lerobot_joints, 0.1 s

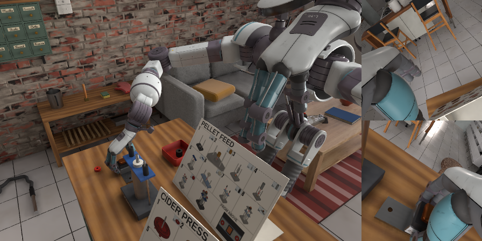R joints 100 46 -94 101 -136 60 -113, 789 -155 34, 0 1 -100, 100 6 0, 44, tips 21 26 153, 34 90 155, 9 90 154. L joints 121 67 -53 92 73 -103 28, 679 524 576, 0 0 -100, -98 -19 0, 119, tips 21 14 152, 30 -130 154, 6 -130 154. Torso joints 478. Base. Camera 989 773 793, -40 -76 -51, -87 48 -3
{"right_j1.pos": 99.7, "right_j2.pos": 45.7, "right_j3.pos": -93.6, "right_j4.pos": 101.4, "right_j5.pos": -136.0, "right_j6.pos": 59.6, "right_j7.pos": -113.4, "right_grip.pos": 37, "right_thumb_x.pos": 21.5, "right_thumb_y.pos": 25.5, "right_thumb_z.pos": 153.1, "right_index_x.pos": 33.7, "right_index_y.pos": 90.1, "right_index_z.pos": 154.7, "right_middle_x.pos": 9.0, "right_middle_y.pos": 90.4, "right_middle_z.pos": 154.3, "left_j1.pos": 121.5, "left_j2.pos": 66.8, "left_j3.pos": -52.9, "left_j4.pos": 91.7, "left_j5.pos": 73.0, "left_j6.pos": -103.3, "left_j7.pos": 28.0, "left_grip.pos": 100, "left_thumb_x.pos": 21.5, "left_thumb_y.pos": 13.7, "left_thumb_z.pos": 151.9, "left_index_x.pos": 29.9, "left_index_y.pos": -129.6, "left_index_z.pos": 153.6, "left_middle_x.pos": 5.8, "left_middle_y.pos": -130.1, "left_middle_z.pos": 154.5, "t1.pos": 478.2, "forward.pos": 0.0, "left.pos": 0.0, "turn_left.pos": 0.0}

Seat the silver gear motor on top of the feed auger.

{"right_j1.pos": 101.3, "right_j2.pos": 46.2, "right_j3.pos": -92.8, "right_j4.pos": 102.6, "right_j5.pos": -134.3, "right_j6.pos": 61.1, "right_j7.pos": -114.1, "right_grip.pos": 25, "right_thumb_x.pos": 23.4, "right_thumb_y.pos": 51.1, "right_thumb_z.pos": 147.0, "right_index_x.pos": 32.5, "right_index_y.pos": 76.1, "right_index_z.pos": 151.6, "right_middle_x.pos": 8.8, "right_middle_y.pos": 77.4, "right_middle_z.pos": 150.1, "left_j1.pos": 121.5, "left_j2.pos": 67.0, "left_j3.pos": -52.8, "left_j4.pos": 91.9, "left_j5.pos": 73.1, "left_j6.pos": -103.3, "left_j7.pos": 28.0, "left_grip.pos": 100, "left_thumb_x.pos": 21.5, "left_thumb_y.pos": 13.7, "left_thumb_z.pos": 151.9, "left_index_x.pos": 29.9, "left_index_y.pos": -129.6, "left_index_z.pos": 153.6, "left_middle_x.pos": 5.8, "left_middle_y.pos": -130.1, "left_middle_z.pos": 154.5, "t1.pos": 478.6, "forward.pos": 0.1, "left.pos": 0.0, "turn_left.pos": 0.0}
